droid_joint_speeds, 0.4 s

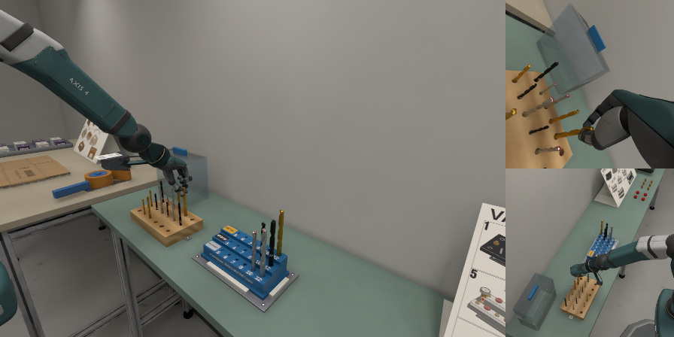R joints 12 14 123 -1 -22, 571 -103 127, 10 -25 -96, 99 11 8, 0, tips 15 36 124, 16 56 125, 6 44 71. Torso joints 618. Base. Camera 15 -613 460, 85 40 -33, 44 -90 2

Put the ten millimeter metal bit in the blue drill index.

[0.00, -0.07, -0.03, 0.10, 0.00, 1.00, 0.000, 0.000, 0.000, 0.000, 0.000, 0.000, 0.000, 0.000, -0.008, 0.000, 0.000, 0.000, 0.000]
